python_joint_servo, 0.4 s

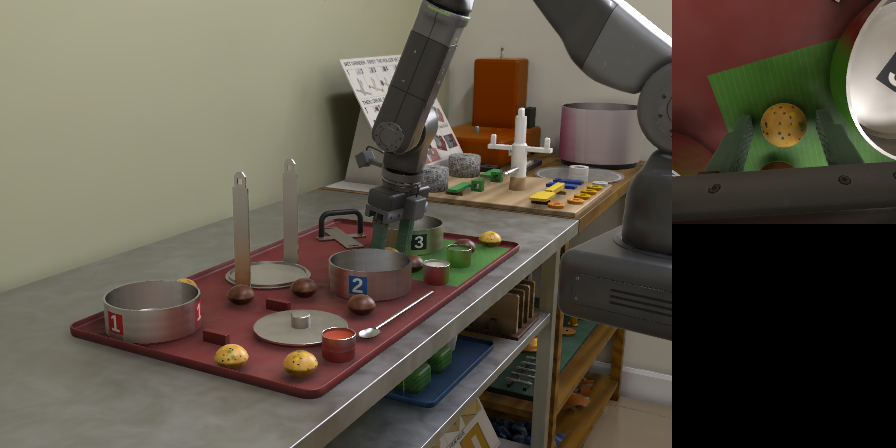R joints -10 55 102 -7 13 17, 527 9 21, 17 0 -99, 0 -100 0, 58. Torso joints 482. Base. Camera -274 1073 406, 63 -73 -24, -76 -65 0
arm.servo_j([-0.172, 0.958, 1.787, -0.128, 0.231, 0.293])
arm.gripper.move(0.058)
torso.move(0.482)
base.move(0.000, 0.000, 0.000)

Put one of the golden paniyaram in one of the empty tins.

arm.servo_j([-0.173, 0.957, 1.792, -0.138, 0.223, 0.303])
arm.gripper.move(0.037)
